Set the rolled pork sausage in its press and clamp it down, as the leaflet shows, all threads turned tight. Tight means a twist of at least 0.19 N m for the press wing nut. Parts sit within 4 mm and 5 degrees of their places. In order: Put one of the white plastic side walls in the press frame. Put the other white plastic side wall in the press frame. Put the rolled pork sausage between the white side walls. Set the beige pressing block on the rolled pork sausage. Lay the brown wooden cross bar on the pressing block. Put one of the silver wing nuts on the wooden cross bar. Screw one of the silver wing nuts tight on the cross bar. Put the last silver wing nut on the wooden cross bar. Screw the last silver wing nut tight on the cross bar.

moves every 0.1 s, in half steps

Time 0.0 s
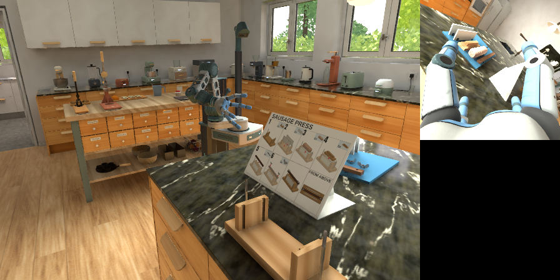C518 R538585624582523448445506416160t500407658i593500658m500593658r407500658e493535706

hold
R500494500
R500480500e500482500
R500466500e498464498
R500464500e498458498
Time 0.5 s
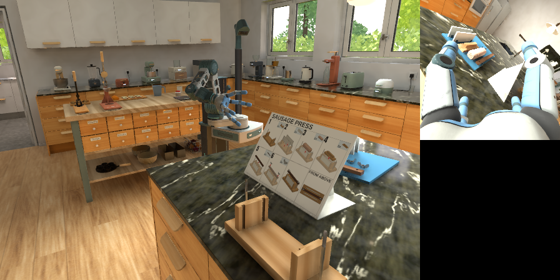C518 R538580624582523448446506416160t500407658i593500658m500593658r407500658e493531706

R500474500e500470498
Re500486500
hold
R500498500
hold
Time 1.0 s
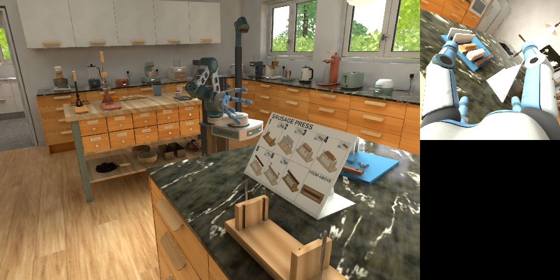C518 R538577624582523448445506416160t500407658i593500658m500593658r407500658e493527706

hold
Rt500501500i499500500m500499500r501500500
R504502496496498504500t500512500i488500500m500488500r512500500
R510504490491494512500
R519506483487490519500t500511499i489500499m500489499r511500499
R527508477483486523500t500511499i490500499m500490499r510500499
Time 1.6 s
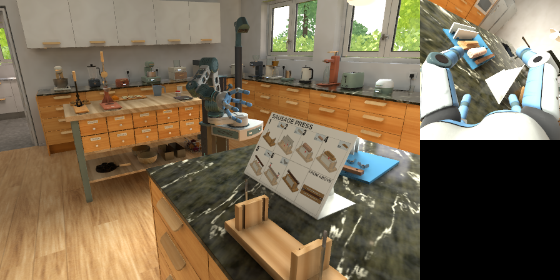C518 R541578622583527451450495414140t500421657i580500658m500580658r420500658e494527704

R529510473481484527500t500512500i489500500m500489500r511500500
R529512473479484527500t500512500i488500500m500488500r512500500
R529510475479484527500t500513500i488500500m500488500r512500500
R527510477479484527500t500512500i488500500m500488500r512500500
R529508475479482527500t500512500i488500500m500488500r512500500
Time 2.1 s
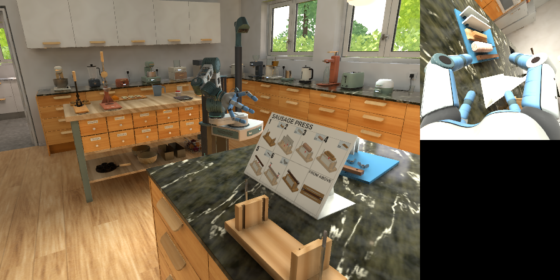C518 R548581615582539457469468411103t500441657i563500658m500563658r437500658e498527699

R531508475479482527500t500512500i488500500m500488500r512500500
R531508477479482525500t500512500i488500500m500488500r512500500
R529510479479482525500t500512500i488500500m500488500r512500500
R529508477479480525500t500512500i488500500m500488500r512500500
R531508477479480525500t500512500i488500500m500488500r512500500
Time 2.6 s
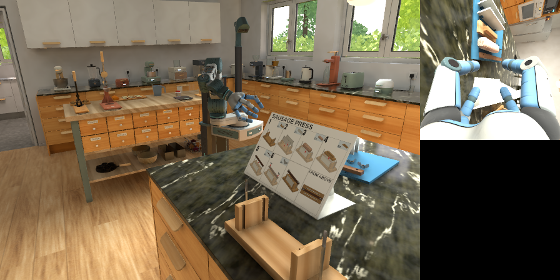C518 R556584609578550463495446416066t500460657i545500658m500545658r455500658e502527693

R533508477477480523500t500505500i488500500m500488500r512500500
R533508479477480523500t500505500i494500500m500494500r506500500
R533508481479480523500i494500500m500494500r506500500
R533506481479478523500t500504499i495500498m500495498r505500498
R533506481479478523500t500510497i484500495m500484495r516500495
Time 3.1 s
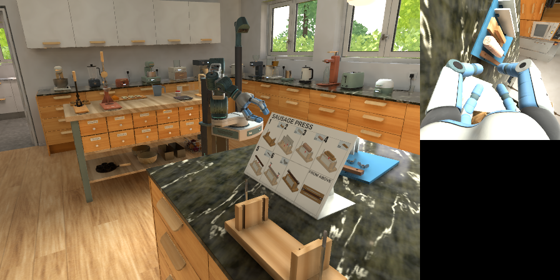C518 R565586604574559467523432430046t500468657i533500657m500533657r467500657e507528688

R535506482479478523500t500504499i494500498m500494498r506500498
R535506482479478521500t500507498i489500497m500489497r511500497
R537506484479478521500t500494502i507500503m500507503r493500503
R537506484479476521500
R537504486479476521500
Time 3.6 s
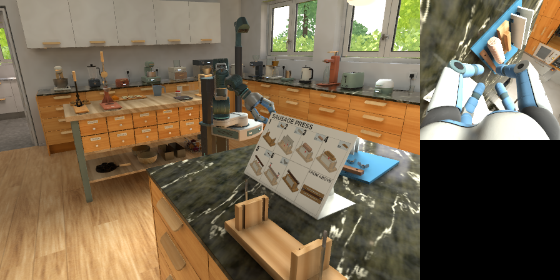C518 R574588600568567471550428451044t500468657i531500657m500531657r469500657e512528682

R537504486479476521500
R539504488479476521500
R541502488479476521500
R541502488479474521500
R539504490479474519500
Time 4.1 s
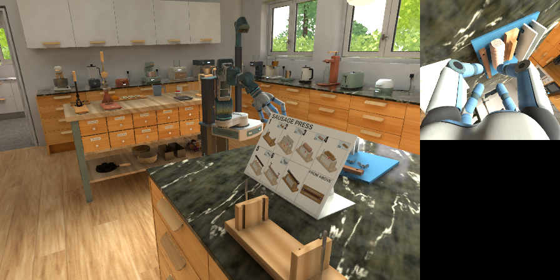C518 R584589596561574473572433479047t500467657i533500658m500533658r467500658e519529677

R540504492479474519500e521506485
R542502492479474519500
R542500494481474519500
R544500496481474519500
R542502496481474519500
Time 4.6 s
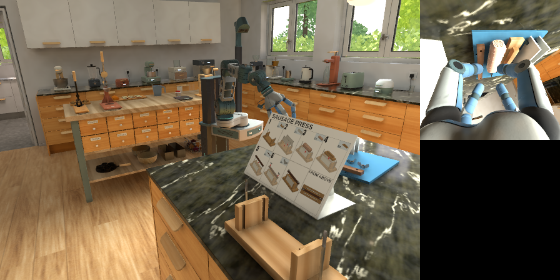C518 R595590594554580473584446509047t500467657i533500658m500533658r467500658e526530673

R542502498481474519500
R544502498481472519500
R546500500481472517500
R546500504481472517500
R546500506481472517500
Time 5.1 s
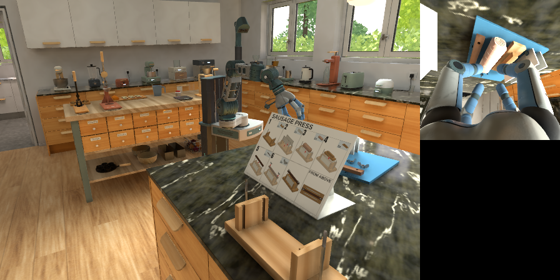C518 R606591594548584473585464539047t500467657i533500658m500533658r467500658e534531670

R548500506481472519500
R548500508481472519500
R548500510483472517500
R547500512483472517500
R549500514483470517500
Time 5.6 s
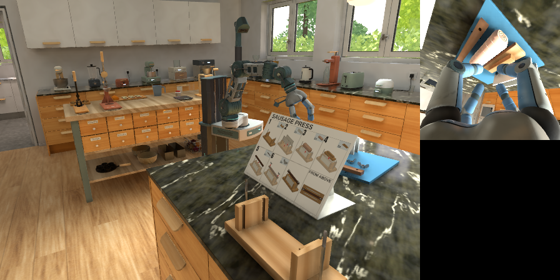C518 R618591597541587471575486565047t500467657i533500658m500533658r467500658e543532669

R549500518483470517500
R549500518483470517500
R547500522483470517500
R549500524483470517500
R549500528485470517500
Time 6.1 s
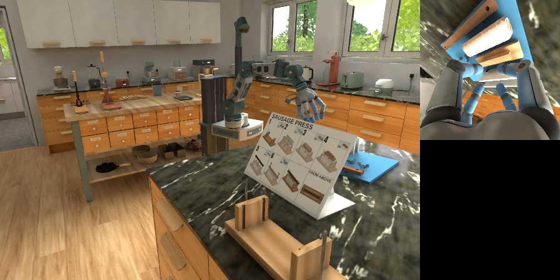C518 R631591602536588470554507584047t500467657i533500658m500533658r467500658e553533670

R549500528485470517500
R549502530485468517500
R548502534485468517500
R546502538485470515500
R544502538487470515500
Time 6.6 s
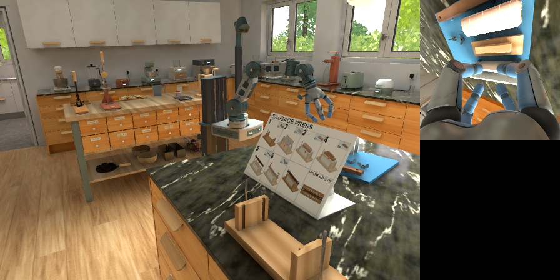C518 R643591611531589468526524593047t500467657i533500658m500533658r467500658e563533673

R535502532489476512500e528508509
R525502521494484508500
R510500510
R504500504498498502500
R500500500
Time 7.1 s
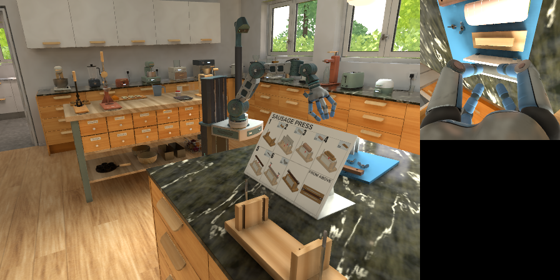C518 R648592615530590467514530594047t500467657i533500658m500533658r467500658e568534674

R500500500500500500500
hold
hold
R506512490504500502500
R517526481510500502500t500501500i499500500m500499500r501500500
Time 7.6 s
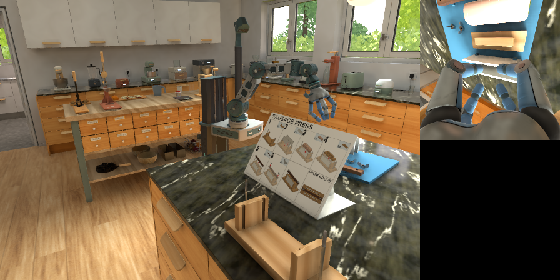C518 R649593614529591469514528595047t500467657i533500658m500533658r467500658e569535673

R534548468518498507500t500506498i491500497m500491497r509500497
R542564460524496509500t500503500i497500500m500497500r503500500
R540572458524496507500t500508498i488500496m500488496r512500496
R530572463520498505500t500499501i502500501m500502501r498500501
R515562479512498503500
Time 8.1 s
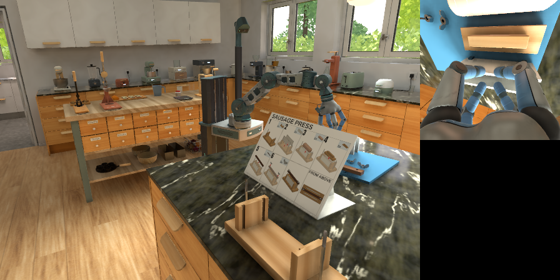C518 R657610605523596487511511599034t500472657i526500656m500526656r474500656e584548658

R508552492t500503501i499500502m500499502r501500502
R502538500t500511500i491500501m500490501r510500501
R498524500t500512500i489500500
R500512500t500503499i495500498m500496498r504500498
Rt500509496i485500493m500485493r515500493
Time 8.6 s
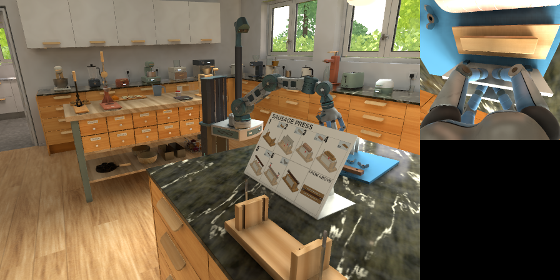C518 R658618604524596488510510599018t500481657i519500656m500519656r481500657e586551656

Rt500503499i496500498m500495498r505500498
Rt500511496i485500493m500485493r516500493
Rt500517491i474500485m500475485r525500485
Rt500520488i470500480m500471480r530500480
Ri471500481m500472481
Rr528500481
Rt500518489
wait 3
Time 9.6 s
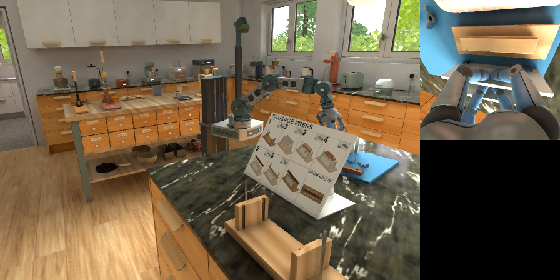C518 R658618604523596488510510599010t500485655i515500655m500514655r485500655e586551656

R500486500
R500470500
R498450502502502500500
R492438506502504498500
R469436515500512496500
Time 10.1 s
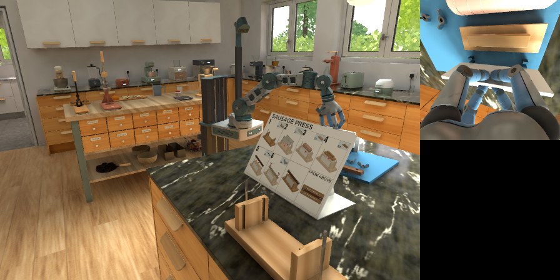C518 R657607605524596488513509599010t500485655i515500655m500514655r485500655e585548657

R445444521500522492500
R421456522502530490500e408452534
R407468516503534488500
R399476509501536486500
R398480505499536484500
